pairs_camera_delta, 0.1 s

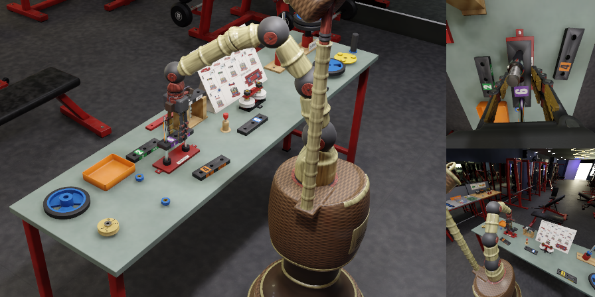R -186 -58 2443, -2 82 58, 80 36 -48, 49. Base. Camera 1463, 1 -82 -57

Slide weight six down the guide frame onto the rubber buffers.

position x=+1 y=+28 z=+18 rotation rx=+0.8 ry=-0.6 rz=+0.9 grip=-10
